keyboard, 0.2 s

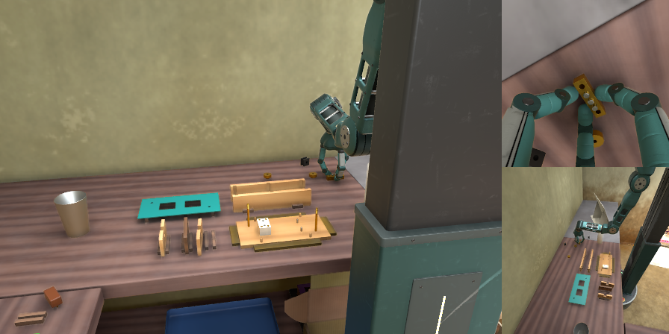R 256 518 1143, 0 100 0, -76 0 -65, 20, tips 0 -18 153, 19 11 153, -12 7 153. Base. Camera 534, -1 39 92, 100 3 0

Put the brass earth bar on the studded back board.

> r3 x16 middle 2 -1 0
